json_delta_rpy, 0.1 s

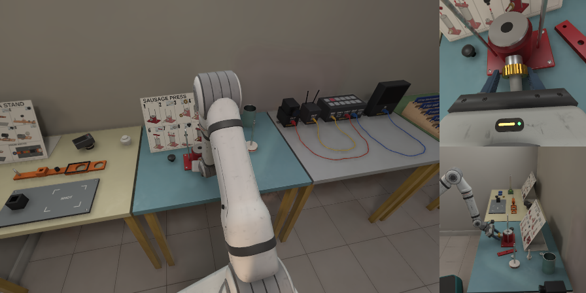R 639 -99 42, 71 -7 -70, -26 -95 -17, 58. Base. Camera -1 113 775, 66 -32 -67, -44 -90 0

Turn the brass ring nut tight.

{"arm": {"position": {"x": -1.4, "y": -5.3, "z": -2.1}, "grip": 0.52}}
